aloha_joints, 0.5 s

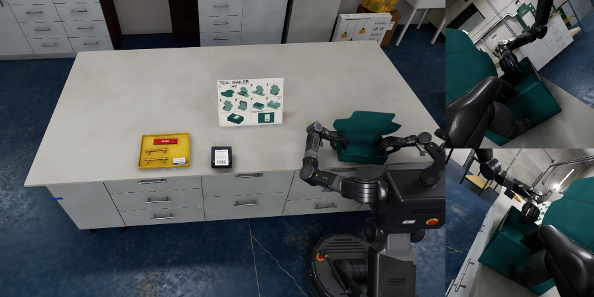R joints 35 39 -29 95 -78 67 121, 464 -123 49, 7 45 -89, 13 88 45, 29, tips 16 25 125, 21 68 125, 4 69 125, -12 69 122, -28 72 109. L joints 49 28 -32 70 105 -88 -76, 501 121 49, -7 -44 -89, 13 88 -45, 28, tips 15 -25 124, 20 -68 125, 4 -69 125, -12 -69 121, -27 -73 109. Torso joints 273. Base. Camera -690 865 1466, 65 -2 -76, -3 -100 0
[0.861, 0.490, -0.552, 1.220, 1.827, -1.544, -1.327, 0.30, 0.015, -0.025, 0.124, 0.020, -0.068, 0.125, 0.004, -0.069, 0.125, -0.012, -0.069, 0.121, -0.027, -0.073, 0.109, 0.616, 0.684, -0.506, 1.657, -1.367, 1.178, 2.110, 0.30, 0.016, 0.025, 0.125, 0.021, 0.068, 0.125, 0.004, 0.069, 0.125, -0.012, 0.069, 0.122, -0.028, 0.072, 0.109, 0.273, 0.000, 0.000, 0.000]

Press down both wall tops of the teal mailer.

[1.018, 0.520, -0.631, 1.315, 1.703, -1.609, -1.125, 0.31, 0.015, -0.025, 0.124, 0.021, -0.069, 0.125, 0.004, -0.069, 0.125, -0.012, -0.070, 0.121, -0.028, -0.073, 0.109, 0.853, 0.724, -0.617, 1.710, -1.494, 1.334, 2.363, 0.31, 0.015, 0.024, 0.125, 0.021, 0.069, 0.125, 0.004, 0.069, 0.125, -0.012, 0.070, 0.122, -0.028, 0.072, 0.109, 0.273, 0.000, 0.000, 0.000]
